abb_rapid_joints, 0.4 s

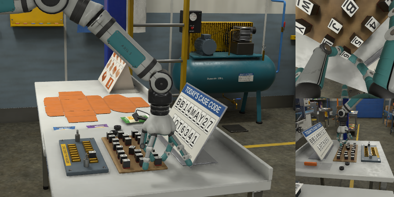R joints 19 73 60 0 46 5, 697 -219 27, 0 0 -100, 91 -41 0, 86, tips 0 -18 146, 111 -36 130, 9 14 147, -69 95 129, -111 -36 130. Torso joints 863. Base. Camera 178 -1453 563, 35 90 -25, 93 -35 2
MoveAbsJ [19.1,72.9,60.2,0.0,46.5,5.0], vmax, fine, tool0;
g_MoveTo 86.1;
Set_thumb [0.0,-18.4,146.4];
Set_index [110.9,-36.0,129.7];
Set_middle [9.5,14.2,146.7];
Set_ring [-69.2,95.2,129.4];
Set_little [-110.9,-36.0,129.7];
Set_torso [862.9];
Set_base [0.0,0.0,0.0];

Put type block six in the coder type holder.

MoveAbsJ [19.1,72.3,60.7,0.0,46.6,5.0], vmax, fine, tool0;
g_MoveTo 71.1;
Set_thumb [0.0,-13.9,144.1];
Set_index [112.3,-37.0,129.1];
Set_middle [6.5,5.8,142.8];
Set_ring [-69.1,94.8,129.3];
Set_little [-112.3,-37.0,129.1];
